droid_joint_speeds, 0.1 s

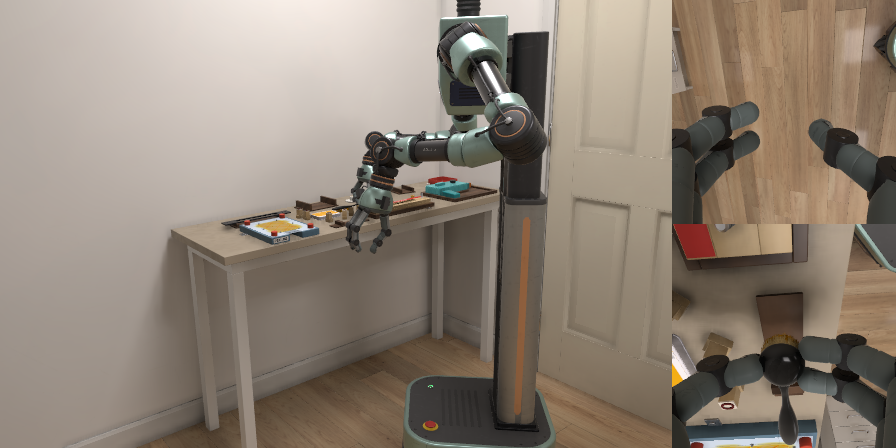R joints -13 27 109 36 -81 -126, 395 -301 56, 20 20 -96, -70 72 1, 20, tips 0 -21 129, 12 17 130, -12 16 130. L joints -37 50 132 23 -77 72, 308 372 113, 26 15 -96, -74 -60 -29, 35, tips 0 27 146, 12 -26 147, -12 -25 146. Torso joints 824. Base. Camera 150 1761 539, 16 -95 -26, -99 -15 -3

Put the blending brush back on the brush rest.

[0.04, -0.16, -0.28, -0.12, 0.18, -0.19, 0.95, 0.000, 0.000, 0.000, 0.000, 0.000, 0.000, 0.000, 0.000, 0.000, -0.01, -0.01, 0.01, -0.01, -0.01, 0.00, 0.72, 0.000, 0.000, 0.000, 0.000, 0.000, 0.000, 0.000, 0.000, 0.000, 0.000, 0.000, 0.000, 0.00]
